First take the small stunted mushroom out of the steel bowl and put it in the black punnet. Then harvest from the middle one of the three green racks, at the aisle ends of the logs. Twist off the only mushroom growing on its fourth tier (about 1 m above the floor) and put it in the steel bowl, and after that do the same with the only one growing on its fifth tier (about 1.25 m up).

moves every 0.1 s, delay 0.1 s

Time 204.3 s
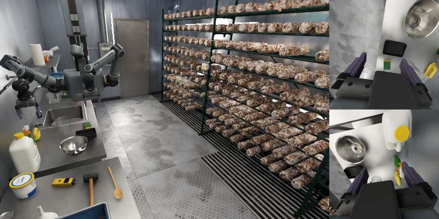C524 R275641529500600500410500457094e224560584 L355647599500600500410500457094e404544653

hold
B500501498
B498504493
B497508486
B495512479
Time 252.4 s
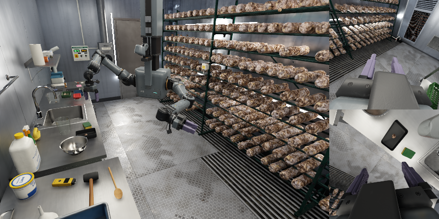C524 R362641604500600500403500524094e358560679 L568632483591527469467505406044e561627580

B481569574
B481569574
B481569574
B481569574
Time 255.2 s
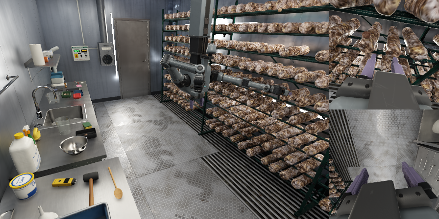C524 R567641583500600500417500445094e509560629 L795633655584527547547505412044e719627714

L506500509499497501500
L510500517498495501500
L514501524498493501500
L519501532497490502500
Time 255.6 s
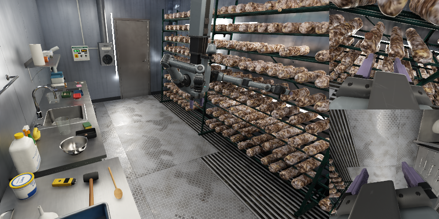C524 R567641583500600500417500444094e509560629 L799633662580529552554503416059e720626716

L522501538496488503500
L524501540496488503500
L523501539496489502500
L519501534496490502500
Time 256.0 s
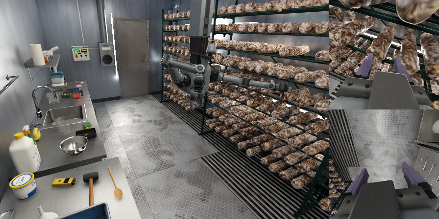C524 R567641583500600500417500445094e509560629 L809633679568536564568501426059e721625719

L515501527497492502500
L511501518498494501500
L507501512499496500500
hold
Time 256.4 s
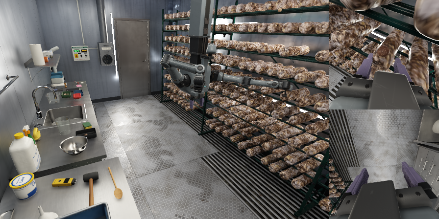C524 R567641583500600500417500445094e509560629 L814634688561539569575500434059e721623718

hold
L500500500
hold
L501500501
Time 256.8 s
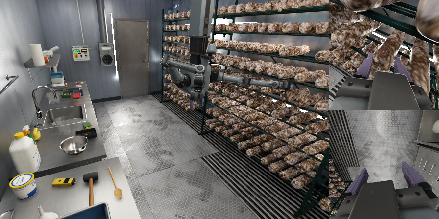C524 R567641583500600500417500445094e509560629 L814634689561539569575500434059e721623718

L503502504
L507504508
L512508513
L515510516
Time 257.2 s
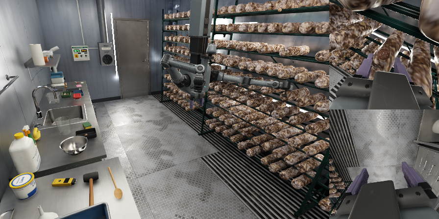C524 R567641583500600500417500444094e509560629 L818636692561539569575500434059e722624720

L516511517
L514509516
L510506511
L506503506
